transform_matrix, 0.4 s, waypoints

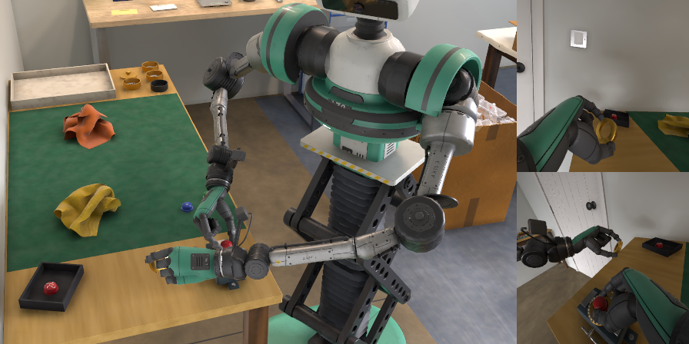R 381 -101 74, 12 71 -70, 99 -15 1, 12, tips 15 27 124, 15 65 125, 7 44 65, -10 42 58, -22 41 52. L 549 -126 106, 8 -82 -57, -86 23 -46, 26, tips 16 -19 124, 16 -76 125, 6 -45 62, -10 -43 56, -22 -42 51. Base. Camera 1186 705 983, -64 -56 -53, -67 74 2
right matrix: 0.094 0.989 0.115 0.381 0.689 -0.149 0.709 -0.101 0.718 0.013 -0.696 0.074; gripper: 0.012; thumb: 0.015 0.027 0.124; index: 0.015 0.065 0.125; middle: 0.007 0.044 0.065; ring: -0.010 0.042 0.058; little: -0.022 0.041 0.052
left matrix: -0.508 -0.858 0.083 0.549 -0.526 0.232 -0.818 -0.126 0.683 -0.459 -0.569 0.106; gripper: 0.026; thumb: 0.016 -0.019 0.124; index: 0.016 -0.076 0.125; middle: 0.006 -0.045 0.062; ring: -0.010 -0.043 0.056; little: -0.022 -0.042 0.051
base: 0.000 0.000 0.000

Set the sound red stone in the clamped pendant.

right matrix: 0.095 0.989 0.116 0.382 0.689 -0.149 0.709 -0.101 0.718 0.013 -0.696 0.069; gripper: 0.000; thumb: 0.015 0.033 0.123; index: 0.016 0.060 0.124; middle: 0.006 0.044 0.066; little: -0.021 0.041 0.053
left gripper: 0.011; thumb: 0.017 -0.038 0.120; index: 0.017 -0.057 0.122; ring: -0.010 -0.042 0.056; little: -0.021 -0.041 0.052
